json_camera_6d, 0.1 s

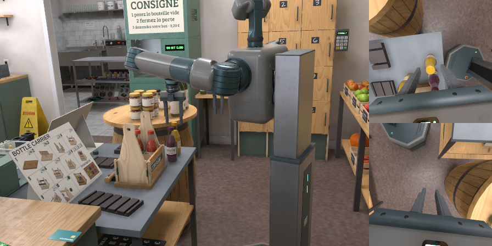R 210 -64 2253, 5 96 28, -93 -6 36, 30. L -55 -6 1958, 5 96 27, 97 2 -24, 66. Base. Camera 724, -5 -96 -28
{"right": {"position": [0.210, -0.064, 2.253], "rotation": [-0.366, 0.275, -0.889, -0.930, -0.060, 0.364], "gripper": 0.030}, "left": {"position": [-0.055, -0.006, 1.958], "rotation": [0.233, -0.276, 0.932, 0.971, 0.021, -0.236], "gripper": 0.066}, "base": [0.000, 0.000, 0.000]}

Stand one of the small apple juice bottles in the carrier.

{"right": {"position": [0.210, -0.064, 2.253], "rotation": [-0.366, 0.274, -0.889, -0.930, -0.060, 0.364], "gripper": 0.030}, "left": {"position": [-0.053, 0.011, 1.963], "rotation": [0.233, -0.278, 0.932, 0.971, 0.022, -0.237], "gripper": 0.066}, "base": [0.000, 0.000, 0.001]}
